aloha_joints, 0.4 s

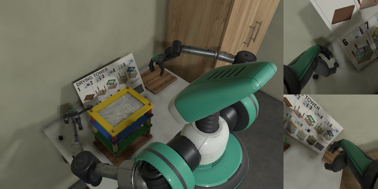R joints 91 74 -83 111 70 -66 40, 510 -303 265, -4 1 -100, 100 2 -4, 46, tips 15 16 125, 24 77 125, 6 77 125, -10 41 66, -22 39 60. L joints 65 28 -72 55 66 -41 17, 668 159 60, -2 -16 -99, -98 19 -1, 35, tips 15 -22 124, 24 -72 125, 7 -72 126, -10 -40 66, -21 -39 60. Torso joints 313. Base. Camera -162 498 1139, 49 -50 -71, -70 -71 2
[1.140, 0.492, -1.249, 0.955, 1.156, -0.714, 0.299, 0.37, 0.015, -0.022, 0.124, 0.024, -0.072, 0.125, 0.007, -0.072, 0.126, -0.010, -0.040, 0.066, -0.021, -0.039, 0.060, 1.584, 1.297, -1.449, 1.942, 1.223, -1.160, 0.691, 0.47, 0.015, 0.016, 0.125, 0.024, 0.077, 0.125, 0.006, 0.077, 0.125, -0.010, 0.041, 0.066, -0.022, 0.039, 0.060, 0.313, 0.000, 0.000, 0.000]

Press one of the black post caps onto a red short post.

[1.120, 0.455, -1.245, 0.888, 1.167, -0.684, 0.259, 0.37, 0.015, -0.022, 0.124, 0.024, -0.072, 0.125, 0.007, -0.072, 0.125, -0.010, -0.040, 0.066, -0.021, -0.039, 0.060, 1.584, 1.296, -1.449, 1.942, 1.223, -1.160, 0.691, 0.48, 0.015, 0.016, 0.124, 0.024, 0.077, 0.125, 0.006, 0.077, 0.125, -0.010, 0.041, 0.066, -0.022, 0.039, 0.059, 0.313, 0.000, 0.000, 0.000]
